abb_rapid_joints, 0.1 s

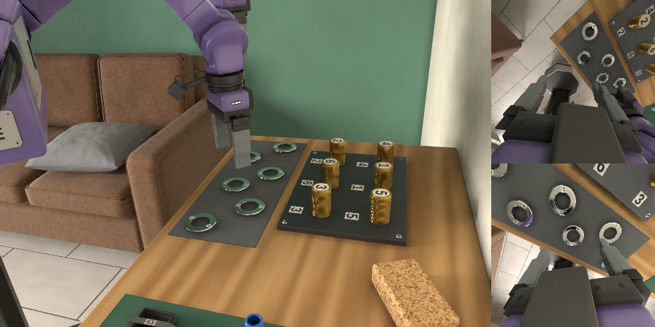R joints 154 -12 3 118 27 -42 5, 443 -198 80, 1 0 -100, 0 -100 0, 94. L joints 120 2 72 68 90 106 -153, 511 -50 233, 0 0 -100, 0 -100 0, 94. Torso joints 684. Camera 203 -894 407, 32 84 -44, 92 -39 -7
T_ROB_R: MoveAbsJ [154.1,-11.8,2.7,117.8,26.9,-42.0,5.4], vmax, fine, tool0;
T_ROB_R: g_MoveTo 93.9;
T_ROB_L: MoveAbsJ [120.4,2.1,72.2,68.1,90.4,106.4,-153.2], vmax, fine, tool0;
T_ROB_L: g_MoveTo 94.0;
Set_torso [683.6];

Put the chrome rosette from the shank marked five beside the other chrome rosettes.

T_ROB_R: MoveAbsJ [158.8,-10.1,3.4,117.5,24.9,-47.8,9.9], vmax, fine, tool0;
T_ROB_L: MoveAbsJ [120.3,2.1,72.2,68.1,90.4,106.3,-153.2], vmax, fine, tool0;
